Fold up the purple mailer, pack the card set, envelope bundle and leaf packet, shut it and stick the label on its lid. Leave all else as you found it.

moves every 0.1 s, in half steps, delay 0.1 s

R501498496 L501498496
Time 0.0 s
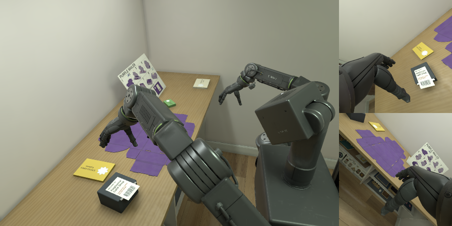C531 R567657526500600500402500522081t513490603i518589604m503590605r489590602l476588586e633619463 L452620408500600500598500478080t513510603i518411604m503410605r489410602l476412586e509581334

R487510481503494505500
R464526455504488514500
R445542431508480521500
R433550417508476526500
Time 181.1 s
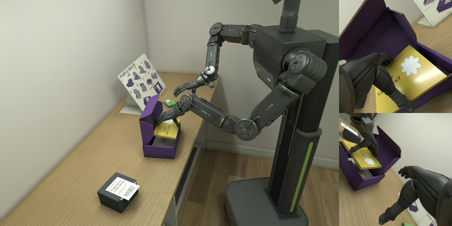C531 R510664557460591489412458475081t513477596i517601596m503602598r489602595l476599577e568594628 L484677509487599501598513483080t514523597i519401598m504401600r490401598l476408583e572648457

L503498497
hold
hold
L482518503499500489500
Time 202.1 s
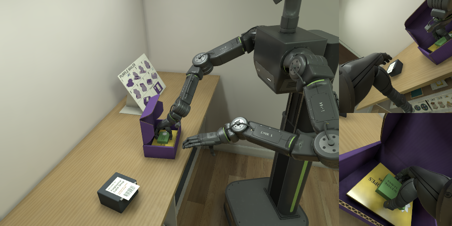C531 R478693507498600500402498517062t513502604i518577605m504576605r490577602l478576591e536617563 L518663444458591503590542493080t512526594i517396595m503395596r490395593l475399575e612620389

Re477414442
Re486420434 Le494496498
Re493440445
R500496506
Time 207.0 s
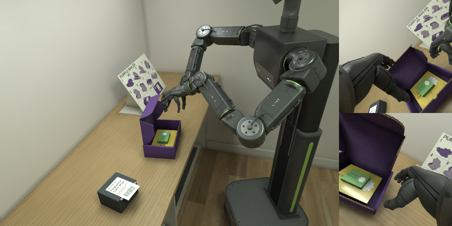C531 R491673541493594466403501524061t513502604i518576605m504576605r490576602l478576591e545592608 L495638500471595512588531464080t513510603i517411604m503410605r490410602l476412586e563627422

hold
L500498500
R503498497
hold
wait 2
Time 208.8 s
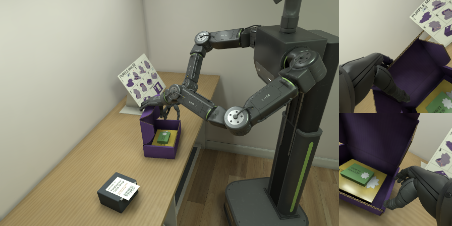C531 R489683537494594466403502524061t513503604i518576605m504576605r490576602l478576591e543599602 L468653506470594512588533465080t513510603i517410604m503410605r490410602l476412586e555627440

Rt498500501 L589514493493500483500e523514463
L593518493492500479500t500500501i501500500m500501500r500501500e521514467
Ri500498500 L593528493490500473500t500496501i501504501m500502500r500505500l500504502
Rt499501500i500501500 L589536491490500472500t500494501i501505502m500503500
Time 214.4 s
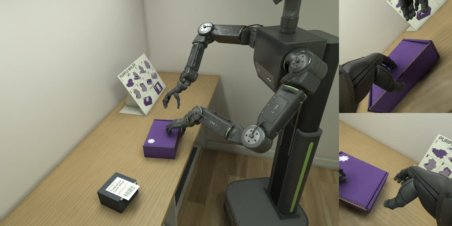C531 R491669546494594466403502524060t513503604i518575606m503576605r490576602l476578591e548589611 L496685504480598508590522463049t514486605i517426605m503423605r490429602l477427592e572643432

L491430470500506500500t499504500m500501500l500499500
L482432446501512503500t499506500i500500499m500499500
L473438424503518503500i500501499m500499500
L464444406503522503500i500502499e491430419
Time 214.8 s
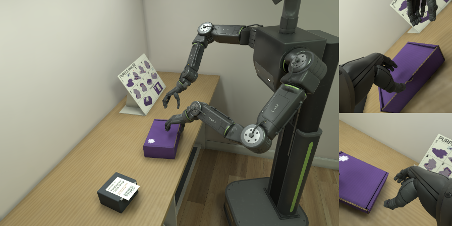C531 R491669546494594466403502524060t513503604i518575606m503576605r490576602l476578591e548589611 L494676501480598508590522461049t514489605i517427606m503429606r490429602l477426592e570639427

L462448399503524505500t499502500i500501500
R503500499 L470458419503520505500
L483474450501512503500
hold
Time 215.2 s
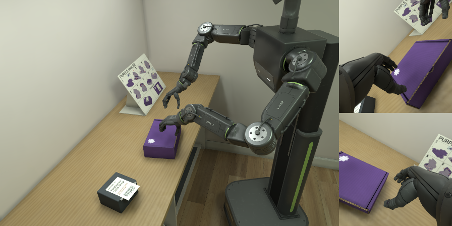C531 R491669545494594466403502523060t513503604i518575606m503576605r490576602l476578591e548589611 L488668486479597512583524450052t513493605i517428605m503428606r490429602l477426592e569629415

hold
hold
hold
L503500499
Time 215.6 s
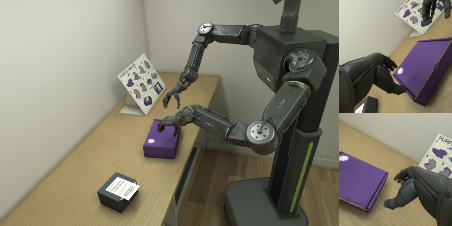C531 R491669546494594466403502524060t513503604i518575606m503576605r490576602l476578591e548589611 L487667483479597513582524449052t513493605i517428606m503428606r490429602l477426592e569627413

hold
L504502499
hold
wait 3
B501504494
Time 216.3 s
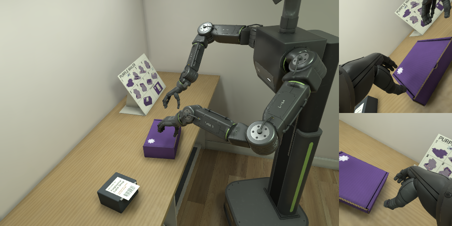C531 R491669546494594466403502524060t513503604i518575606m503576605r490576602l476578591e548589611 L487667483479597513582524449052t513493605i517428606m503428606r490429602l477426592e569627413

B504511480
B508521463
B512529448
B515536436
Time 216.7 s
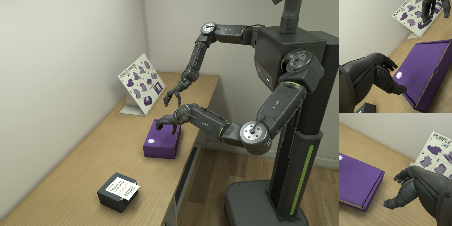C531 R492669550492594466405502530060t513503604i518575606m503576605r490576602l476578591e552589611 L485667488480597514579524443052t513493605i517428606m503428606r490429602l477426592e563627412

B517540429
B517542426
B517540429
B515536435
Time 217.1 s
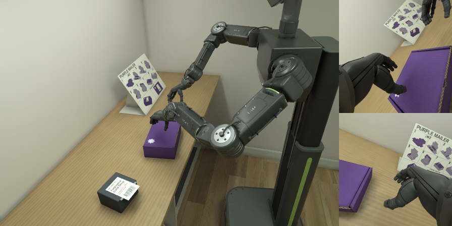C531 R496670559485594469413502549060t513503604i518575606m503576605r490576602l476578591e567589608 L477667500484597518566524429052t513493605i517428606m503428606r490429602l477426592e540627411

B513530446
B509523459
B505513476
hold
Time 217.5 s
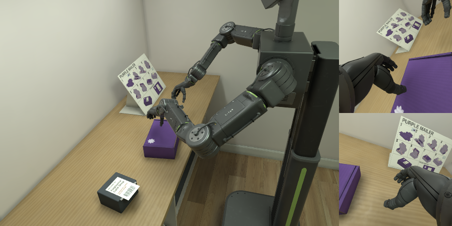C531 R500670566481594472420502561060t513503604i518575606m503576605r490576602l476578591e579589604 L472667510486597520555524420052t513493605i517428606m503428606r490429602l477426592e521627413

hold
hold
hold
hold
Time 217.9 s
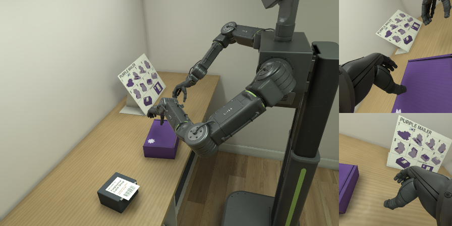C531 R502669567481594472421502561060t513503604i518575606m503576605r490576602l476578591e580589604 L473667512486597520554524420052t513493605i517428606m503428606r490429602l477426592e519627414

hold
hold
L503498499
hold
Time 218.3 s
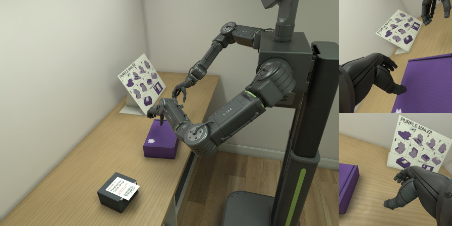C531 R501670566481594472421502561060t513503604i518575606m503576605r490576602l476578591e580589604 L473667511486597520554524420052t513493605i517428606m503428606r490429602l477426592e519627414

hold
hold
L506486458505506497500m500501500l500501500
L510474417509512497500t500493500i500503500m500503500r500502500l500502500
L514464380514516496500t500499500i500502500m500502500
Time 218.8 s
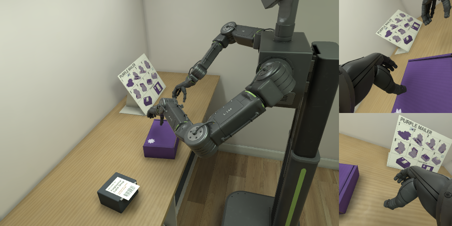C531 R501670567481594472421502561060t513503604i518575606m503576605r490576602l476578591e580589603 L473667510487597520554524419052t513493605i517428606m503428606r490429602l477427592e519627413

L514464368516516497500t500495500i500503500m500502500r500502500l500502500
L513470363516514501500t501485498i500509499m500506499
L511480365518512504500t500500499i500501500m500501500r500502500l500502500
L509492364520510511500t500503500i500499500m500501500
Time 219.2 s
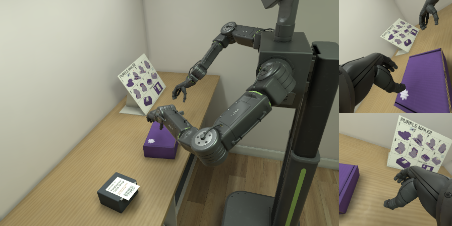C531 R501669566481594472421502561060t513503604i518575606m503576605r490576602l476578591e580589603 L475662491490595529547530417040t513485605i517433605m503432605r490431602l477429592e524618394

L505500365522506516500i500498500r500502500l500502500
L500510367524500523500t500502500m500501500
L495516370525496527500t500499500i500502500m500502500r500501500
L492524371525492532500t500496500r500501500
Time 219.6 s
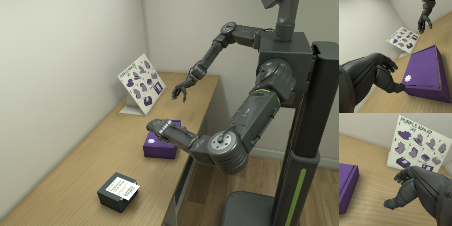C531 R501670566481594472421502561060t513503604i518575606m503576605r490576602l476578591e580589603 L476661471485590540541543419042t513488605i517433605m503433605r490433602l477432592e535611378

L491528368525490532500t500499500e621592479
L490532364524484529500r500502500l500501500e628608500
L492536358523476525500t499500500i500501500m500501500e626612520
L494540357523468520500l500502500e616606536
